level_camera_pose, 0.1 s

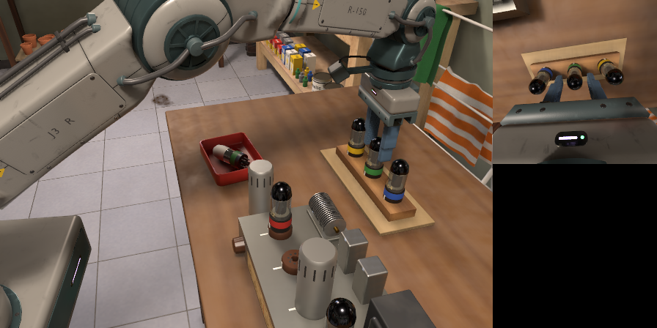R 221 398 603, 1 100 1, -20 0 98, 46. Base. Camera 1345, -1 58 81, 100 2 0
R555599401501600501480500598046 B500500500

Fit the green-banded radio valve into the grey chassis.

R555603401501600501481500598046
